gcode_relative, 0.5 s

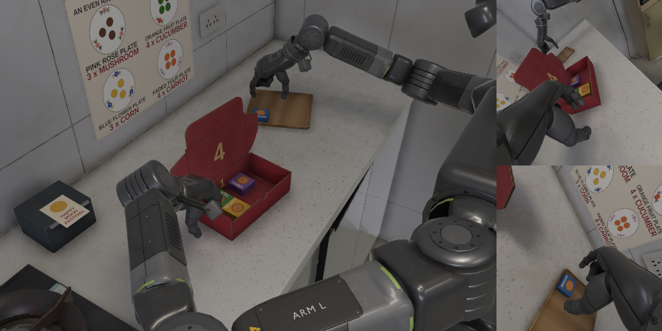R 634 -313 114, 11 -16 -98, 86 51 1, 46, tips 15 5 125, 15 88 125, 7 44 74, -10 40 66, -22 39 59. L 461 182 121, 2 -14 -99, -17 98 -14, 40, tips 15 -19 124, 24 -74 125, 6 -74 125, -10 -40 66, -21 -39 60. Base. Camera 14 676 777, 45 -65 -62, -82 -57 0

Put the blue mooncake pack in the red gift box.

T1 G91 G1 X31.5 Y-17.8 Z-44.3 A0.3 B0.9 C-2.0 S46.6
T2 G91 G1 X0.1 Y0.3 Z-0.1 A0.0 B0.0 C0.0 S40.1
